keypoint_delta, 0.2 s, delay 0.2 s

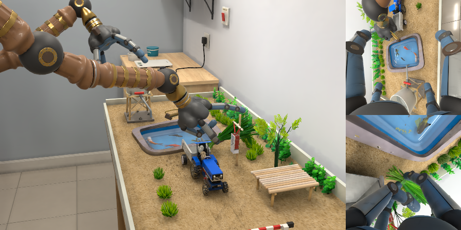R 149 553 1205, 60 79 15, 77 -61 19, 86, tips 0 35 122, 15 -2 182, 0 140 161, -19 0 180. L -174 331 1325, 59 76 -29, -58 14 -80, 195, tips 0 110 179, 110 0 179, 0 -110 179, -110 0 179. Camera 1407, 0 36 93, 100 0 0

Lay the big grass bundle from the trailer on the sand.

R503511501496503499503498502t500500500i496500498m500500500r504500498 L500500500500500500500500500
